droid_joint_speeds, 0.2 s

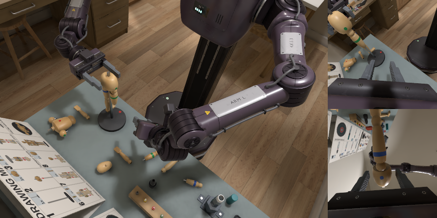R joints 74 60 -100 90 12 56 -105, 542 -105 236, 7 100 0, -100 7 0, 67. L joints 91 27 -108 62 -57 60 -9, 546 50 154, -34 -72 -60, -64 64 -42, 38. Torso joints 722. Base. Camera 887 284 827, -52 -26 -81, -60 79 13

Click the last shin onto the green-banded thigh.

[0.00, -0.07, 0.00, 0.02, -0.01, -0.08, -0.01, 0.75, 0.52, -0.19, -0.89, 0.09, -0.04, -0.07, -0.87, 0.65, 0.000, 0.000, 0.000, 0.00]
